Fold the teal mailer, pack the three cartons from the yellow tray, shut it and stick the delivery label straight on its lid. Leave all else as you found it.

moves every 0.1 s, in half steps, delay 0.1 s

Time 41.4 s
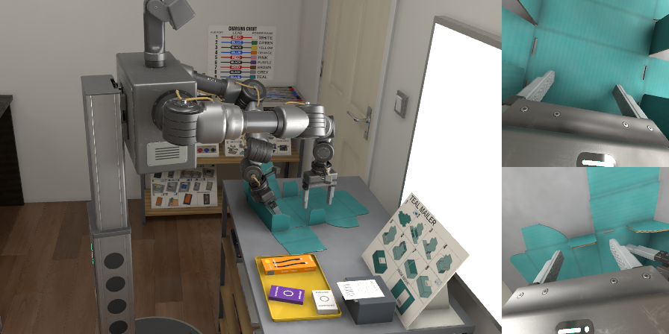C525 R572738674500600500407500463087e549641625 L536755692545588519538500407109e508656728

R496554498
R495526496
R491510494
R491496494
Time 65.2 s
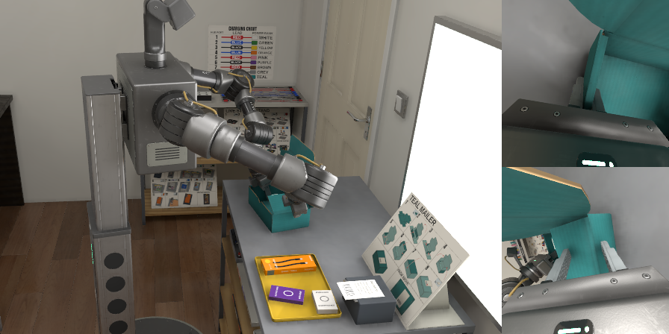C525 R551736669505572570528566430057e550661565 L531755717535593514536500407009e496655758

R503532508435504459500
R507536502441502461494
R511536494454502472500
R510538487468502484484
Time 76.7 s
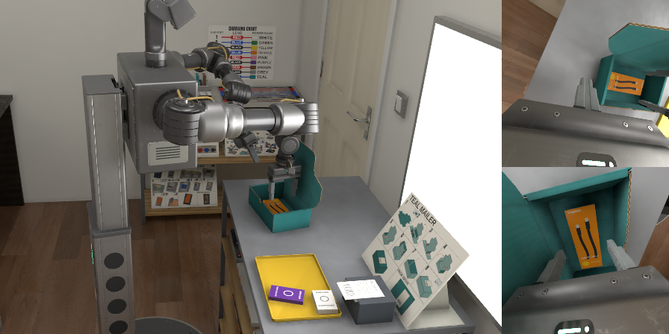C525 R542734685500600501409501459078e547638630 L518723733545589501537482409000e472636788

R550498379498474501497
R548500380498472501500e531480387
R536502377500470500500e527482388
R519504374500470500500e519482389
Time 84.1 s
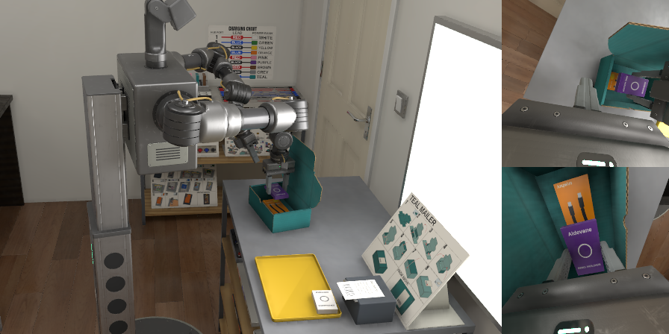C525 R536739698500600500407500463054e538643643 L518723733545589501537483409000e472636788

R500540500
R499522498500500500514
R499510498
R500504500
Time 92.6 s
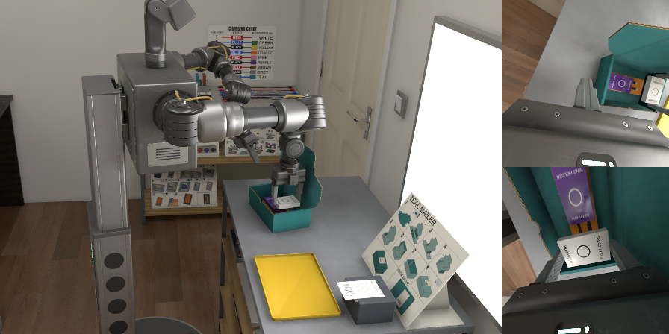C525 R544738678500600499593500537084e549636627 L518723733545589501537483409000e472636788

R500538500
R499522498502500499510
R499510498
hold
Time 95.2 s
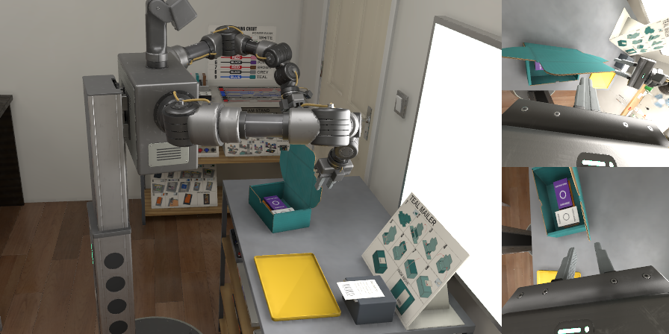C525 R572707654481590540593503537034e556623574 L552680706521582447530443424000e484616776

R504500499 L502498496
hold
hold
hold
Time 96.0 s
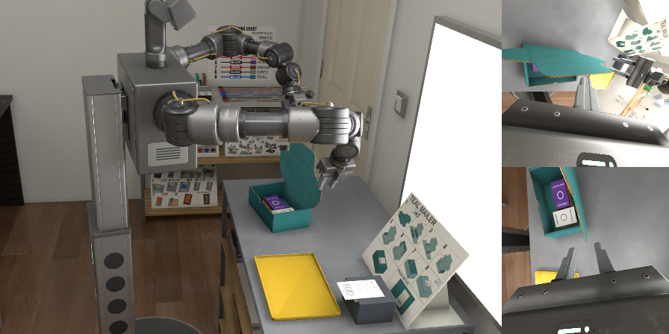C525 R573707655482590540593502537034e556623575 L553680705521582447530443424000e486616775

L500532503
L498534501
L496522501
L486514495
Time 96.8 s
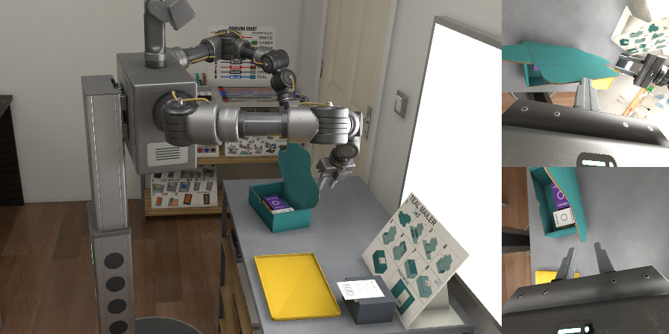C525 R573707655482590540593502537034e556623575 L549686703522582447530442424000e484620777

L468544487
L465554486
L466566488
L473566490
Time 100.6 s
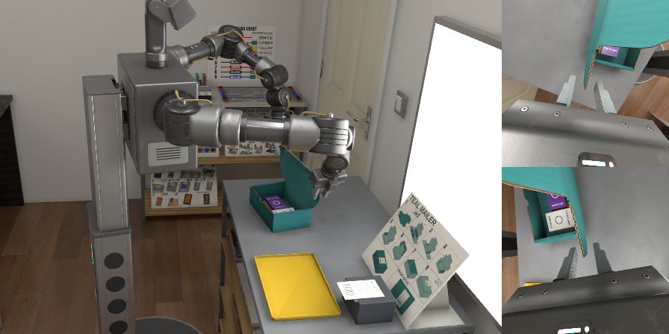C525 R570720660487590542593497536023e557631578 L542713733512597477407503464034e485617776

hold
hold
hold
hold
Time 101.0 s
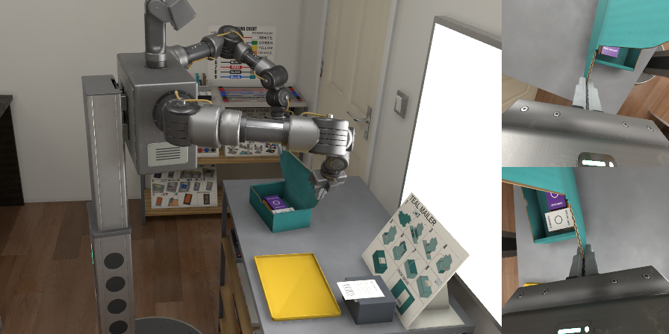C525 R570720660487590542593497536002e557632578 L541713733512597477407503464002e485617776

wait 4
R500498500
hold
hold
R502496499502514499500e502494489 L502498499500488500500
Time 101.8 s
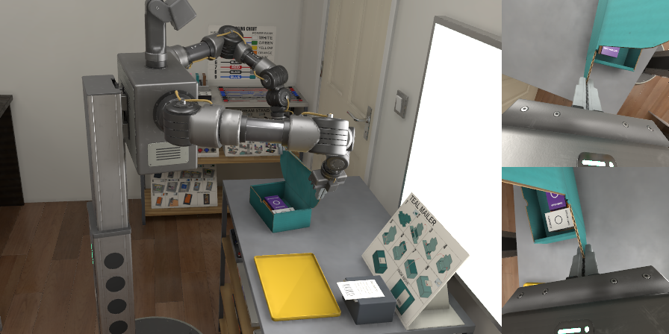C525 R570720660487590542593497536002e557631578 L541713733512597477407503464002e485617776

R503494498502528499500 L505496496499474498500
R503496498503540498500 L507498492499458498500
R504500499503550498500 L507500490498450497500e500502500
R505502504506558498500 L512502486499442496500e505506496
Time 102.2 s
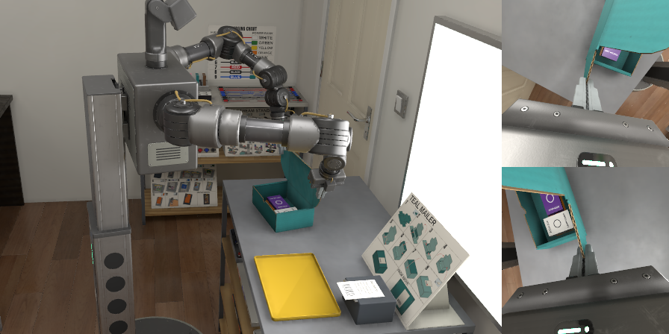C525 R570719660495590544598496520002e557631575 L542713732517596479414504449002e484618777

R508502507506562498500 L518500484499438496500e510510493
R506502511506564498500 L519502481496436495500e518514484
R508502514506564498500 L523502481496436495500
R509502518506564498500 L525504479496436495500
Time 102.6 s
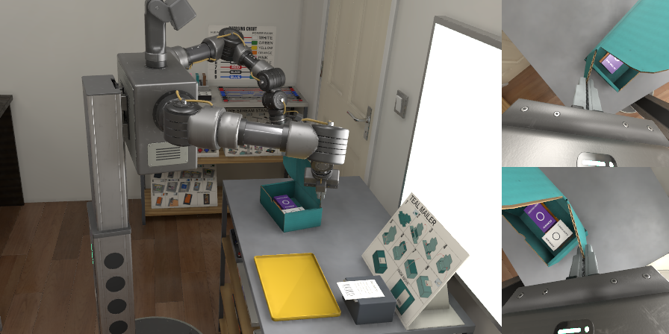C525 R572720661515588545597495477002e556635573 L545713729527596488443506418002e486620775

R511504522506564498500 L528504477495436494500
R513502525506564498500 L532504476495436494500
R515504526506564498500 L535504474495438494500
R516504528506562498500 L537504475495440494500
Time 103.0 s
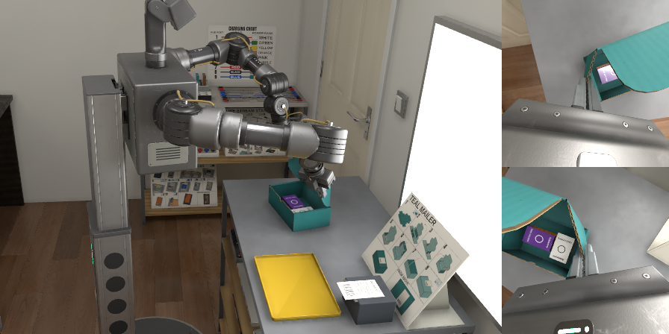C525 R574720665535586536576496436002e557638582 L551714725533594500486505401002e493622768

R517502530507558500500 L538502477495442494500
R517500527507550500500 L537502480495448494500
R515502524506542498500 L531502482495458494500
R508504517506530495500e489504553 L519504486497470490500
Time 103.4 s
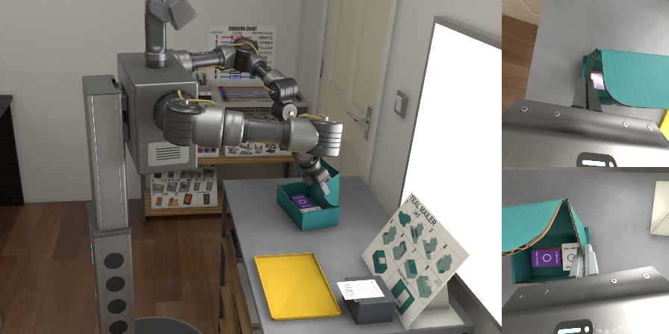C525 R578721670549584523544499410002e556640598 L558714720534593511527502404002e501625757

R500508510507520490500 L504508489501482484500
R491516502509508478500 L488518491508492474500e505514494
R484524495512502469500 L478526491512498466500
R481528491514500462500 L476532491514500462500
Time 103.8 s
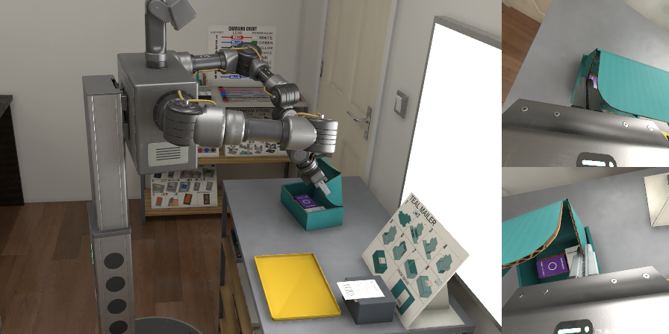C525 R579723673559579519529501404002e555643606 L560716718541589518542499409002e503627752

R482530493514500462500 L476534491516500461500
R488528497514500465500 L478532491514500465500
R490522497511500472500 L485526494510500470500
R493516498507500480500 L489520496507502480500
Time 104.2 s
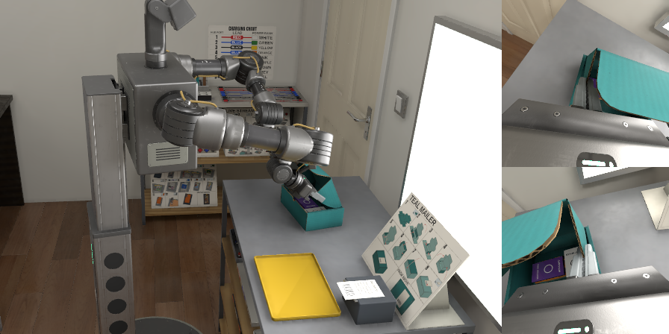C525 R575729671577558526529503404002e553653607 L555723716563573526541497409002e505636749

R494510499505500486500 L492514496505502486500
hold
hold
hold
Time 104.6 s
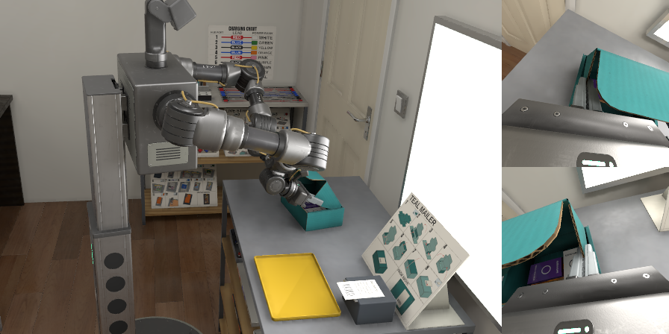C525 R574731671583548528529504404002e551657609 L554725716571564529541496409002e506641745

L498500501504504502512
L494496505504506502500
L474472509489496506500e495458514
L459446515472478509509e499418518
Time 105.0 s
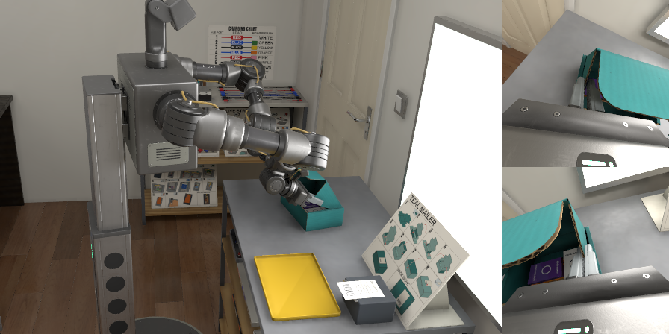C525 R574731671583549528530504405002e551656609 L553725716571565528539497408013e506641745

R499500498 L463438530454460512500e480408550
L477442537445448516511
L499446526441440518500
L514446502444436519513e477444529
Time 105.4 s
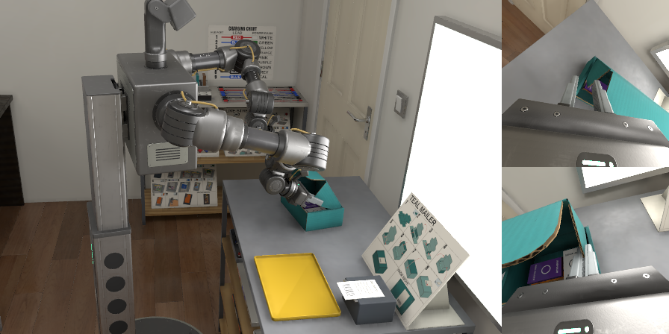C525 R574731671583549528530504405002e551657609 L547713722557579523564474428027e502626755

L523450481450434520500e496450495
L528454464453432520515e509450471
L537472443458428521500e526470444
L546490428465426523516e541496417
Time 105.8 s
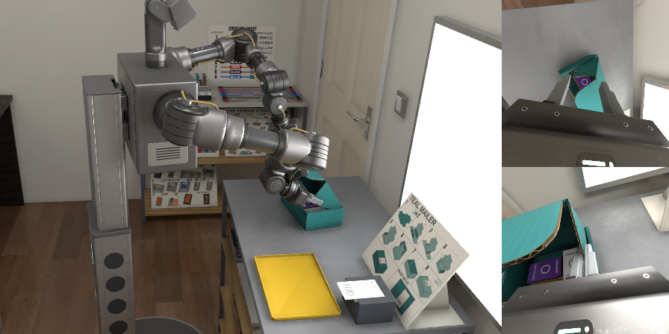C525 R574731671583549527530504405002e551656609 L552703717536592515592468478055e500615757

L548502417466426525500e547506398
L546508418469430523500e539506399
L531528447481456514500e526520434
L512552479492482506500e514538472
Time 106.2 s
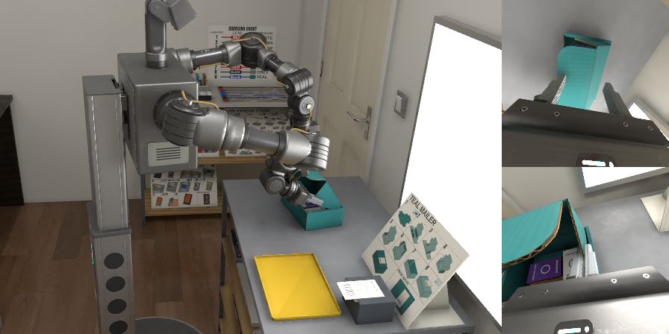C525 R574731671583549528530504405002e551657609 L561704701514599506594485531070e508615738

L505560504496496505500
L510552510496500511500
L516544508493502518500
L516538505493502520488
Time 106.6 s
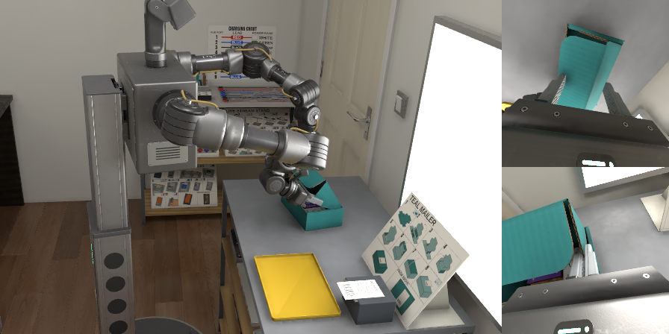C525 R574731671583549527529503404002e551657609 L563715701507600502593493535070e510623732

L516528505500500503500
L516516505507500482479
L513508508511500472500
R497498502501498502512 L512506509510500473470
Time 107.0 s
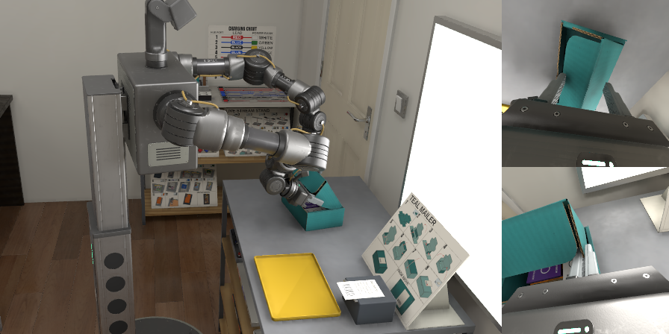C525 R574731671583548527529503404002e551657609 L566719702508600503593492535070e512627728

R497498500500494500500 L509504506507500482500
R494500495496490501500
R476504488492492513500
R459504475487494527505 L499500498500500500503
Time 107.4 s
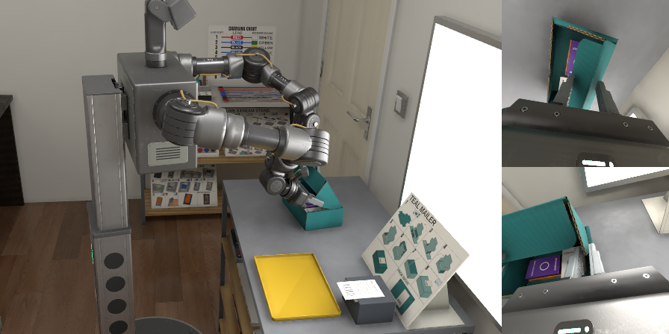C525 R573731670582550529533501406014e552653610 L568720703518598507592481534041e511627732

R477490442479492533500 L493502498
R512476412473490535500 L488506494500500497500
R529462399476494538500 L482516493505500486500
R528458397482500543500 L478526491511502474500
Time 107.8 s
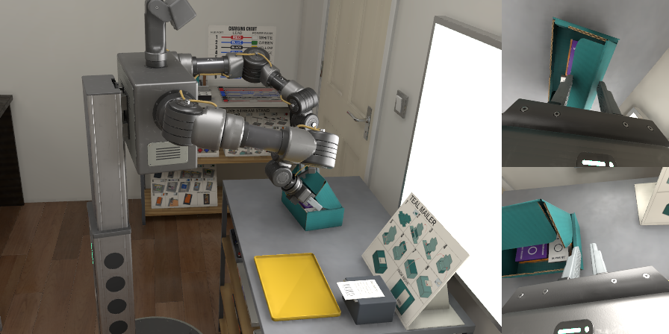C525 R571729657566571524538496408019e555649597 L566720702520598507592479534045e511627733

R525454397489508546500 L478534491514502465500
R524456395495514544500 L480536493515500459500e501522504
R526466391501520532500 L482538493515500459500
R527478388507526520500 L485540494515500459500
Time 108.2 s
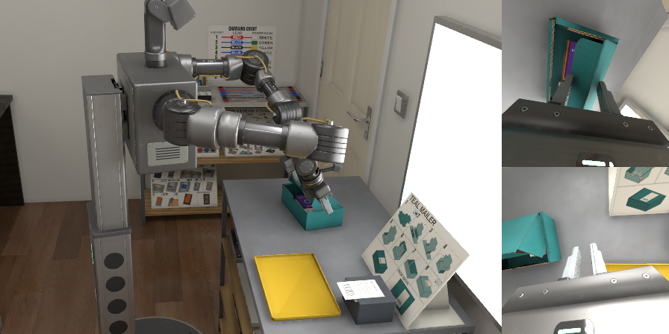C525 R576720636543589516533501406019e556634572 L562726701544588516583453531045e510630736

R524486385513532510500 L488538494514500462500
R519492389519536506500 L489532496510500473500
R505500396527540500500 L486518495498500507500
R494508405535544494500 L482508496485500541504
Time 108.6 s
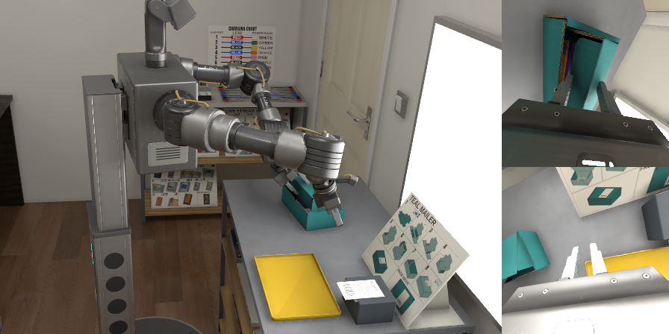C525 R580717613541590516510513401019e549632548 L560733700562575523570434526046e511639731

R484512415540546490500 L474506492477500559500e495468531
R480514420542546489500 L467512489475500561528
R480512423542546489500 L472518489480500550500
R482512421542546489503 L481520491486500538517
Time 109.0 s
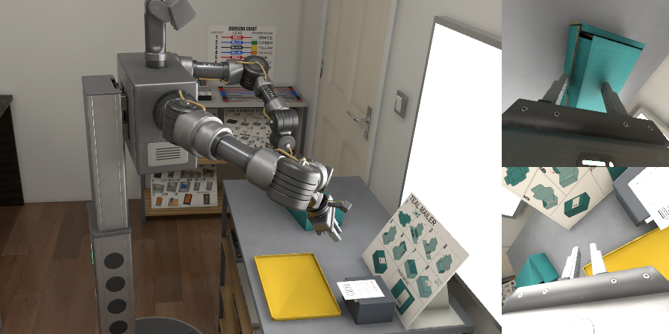C525 R577720595553581525481541411019e531639522 L554735698529595511589469533070e510635735

R483512420542546489500 L489526496491500524500
R483514420542546489500 L494526499494500515500
R483512420542546489500 L498522501
R482512419543546488500
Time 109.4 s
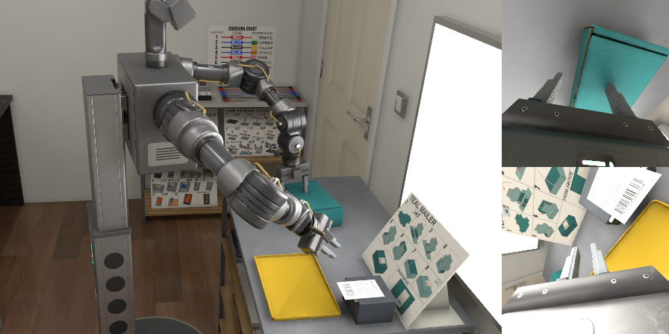C525 R573722579567569527459565436022e511641506 L553739697514599505593486535080e510639734

R482510416542546486500 L498492501
R482512419540546487500 L504474505499502498470
R485510429534540489500 L533462521490504490500
R488508444528532491500 L561458539480504483460
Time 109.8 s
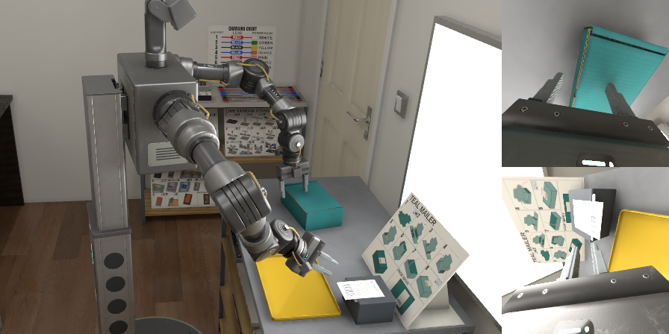C525 R569725562580556521450582473022e503642502 L553737697514599504593485534080e510638735

R492504466520522493500 L575456551475506479460
R496502481512512496500 L573458551475506476460e472484570
R498500491506506498500 L561464542480506480460e475488553
R499500496502502499500 L547472530484504485466
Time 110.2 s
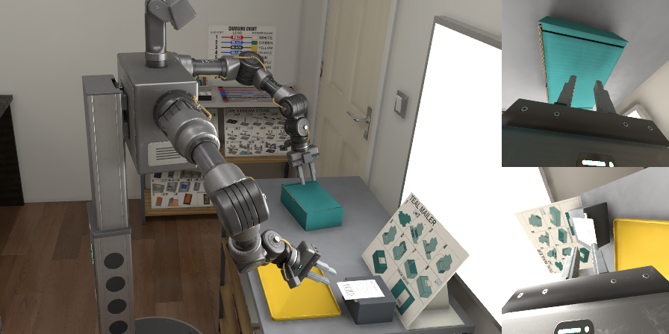C525 R567726555585550517451586491022e502644502 L568728707529595487591477533027e505635748

L529484516488502491500
L517492510494500495500
L506496505498500497500
hold
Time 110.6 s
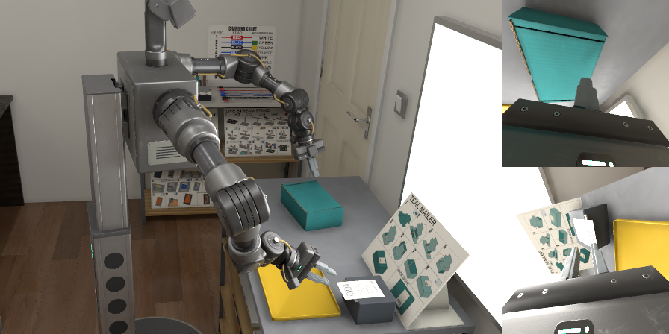C525 R567726555585550516451587491022e503644502 L574725710534592480591474534000e502634754

hold
hold
hold
R508522501502500483500 L500500500
R515544504507500465500
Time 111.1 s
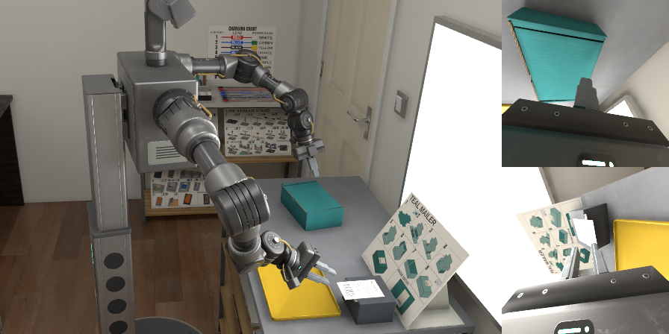C525 R567726555585550516451587491022e503644502 L573725710534592480590474534000e502634754

R519554506508500457500e523634555
R524544505508502457500e498628551
R526532505507502462500e488604544
R533518508506502471500e489578538
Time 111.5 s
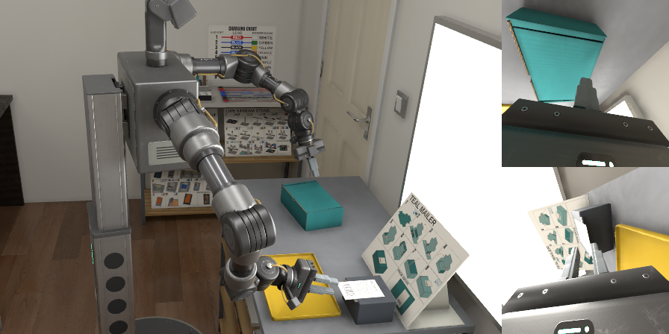C525 R571734555594529518471596495022e507666512 L574725710534592480590474534000e502634754

R534508509504502482500e493546525
R530504507501500492478e498524514
R521502505500500497500e498510504
R511498502e496504501
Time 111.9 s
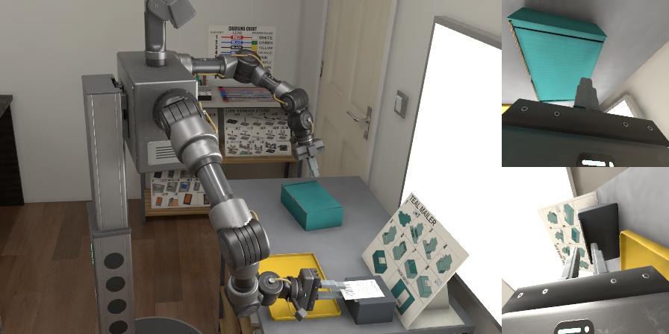C525 R578738557598511518489599498022e505677517 L573725710534592480590474534000e502634754

R503498500
hold
hold
hold
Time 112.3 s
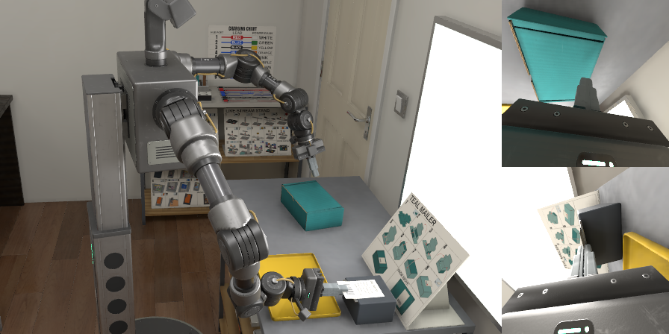C525 R579737557598511518490599498000e505677517 L573725710534592480590474534000e502634754

hold
hold
R500494500
R500484500
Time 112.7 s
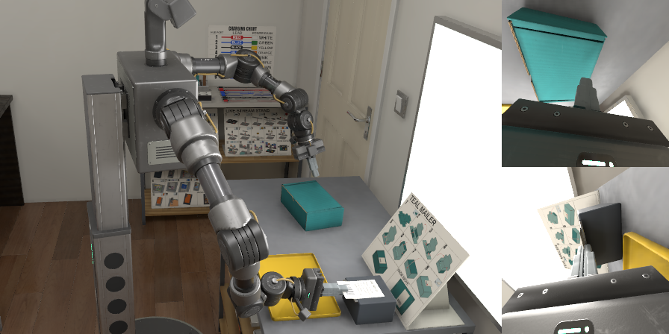C525 R579737557598511518490599498000e505678517 L573725710534592480590474534000e502634754

R500470500e490478480
R500460500500500503500e484470472
R500450500498500504500e486460468
R500446507499500506500
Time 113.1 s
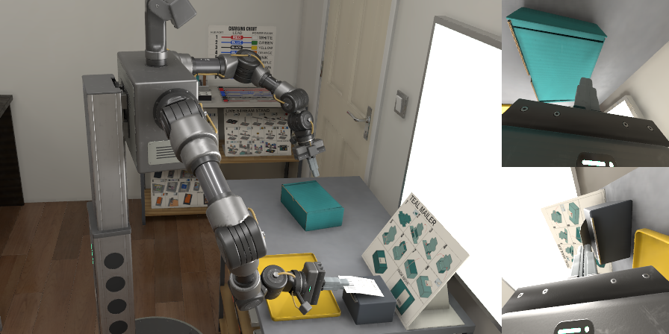C525 R579731557598512518488599498000e503674514 L574725710534592480590474534000e502634754

R487452542500498503500
R472460583500496500500e485520504
R465470611500496500500e474552515
R467476614500496500500e467570527
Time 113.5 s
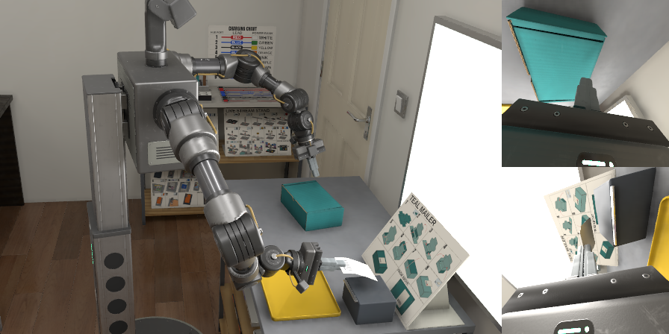C525 R576722568597514519486599497000e502670511 L574725710534592480590474534000e502634754

R476486615502496499500e475582543
R481496616502494499500e477590557
R487502620e481592569
R488502618499496498500e488588578
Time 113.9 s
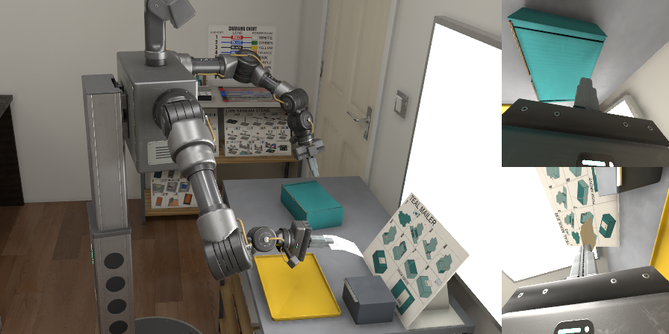C525 R571719592596514522486599497000e496686519 L573725710534592480590474534000e502634754

R488502621499494498500
R487502620500494500500
R488502618e482574600
R488504618500496500500e479568605
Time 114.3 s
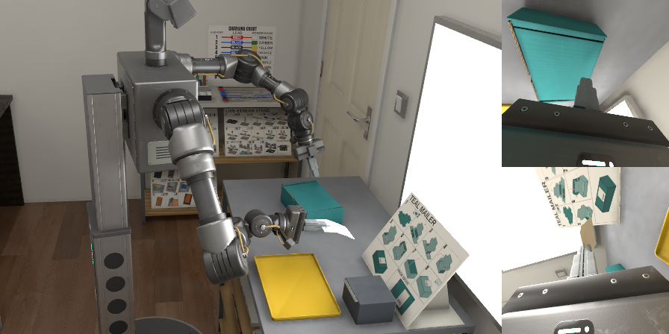C525 R569720617596514525486599496000e495703537 L573725710534592480590474534000e502634754

R488504618500494500500
R488502621
R487502620500496500500
R487502620500496500500
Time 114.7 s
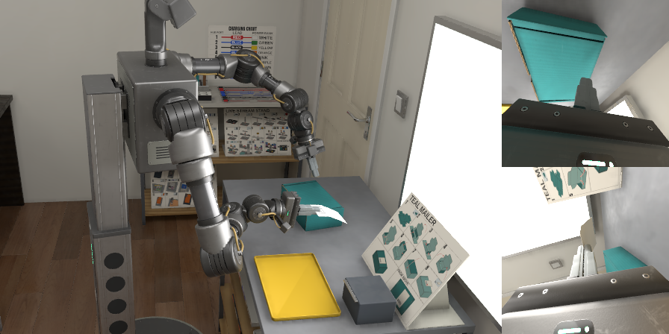C525 R567721641595514528487599496000e491715559 L573725710534592480590474534000e502634754

R488502618500494500500e501518606
R488502618500494500500e503510605
R488504618500494500500e501506606
R487504614e496500602
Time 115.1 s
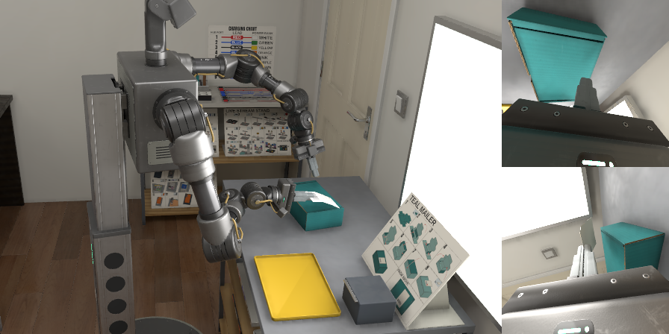C525 R565721666594514531487599495000e491720582 L574725710534592480590474534000e502634754

R488502598501496502500
R490500580
R494502552
R495502531500498500500
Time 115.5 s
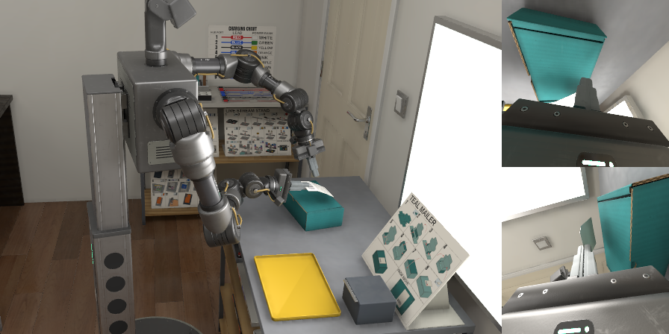C525 R563722685593514533487599496000e490719601 L573725711534592480590474534000e502634754

R498500514
hold
hold
hold
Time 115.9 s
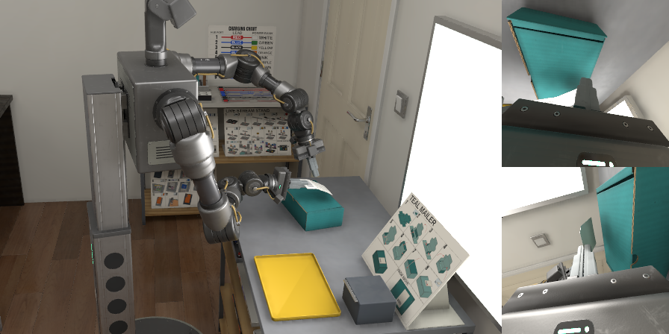C525 R562722688593514534487599496000e489719604 L574725710534592480590474534000e502634754

R500518500498500504500 L510504493500502500500
R502534499496500508500 L521508482
R502540499496500511500 L532512459
R499534498495500514500 L537514435
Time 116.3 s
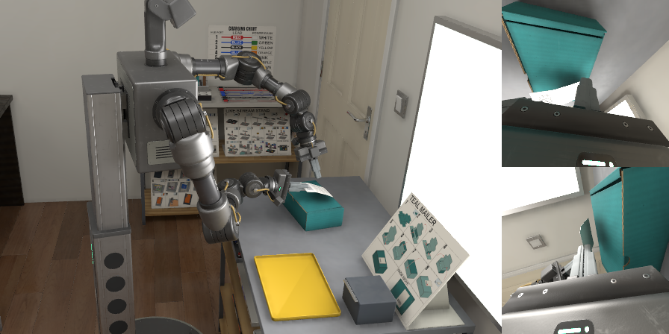C525 R563726688593518533483598494000e489719604 L576726708534592479591474533000e503635752

R496528498495500516500 L534520422
R495524496493500518500 L530528423
R493520498495500516500 L517536452
R494516499495498514500 L507540482
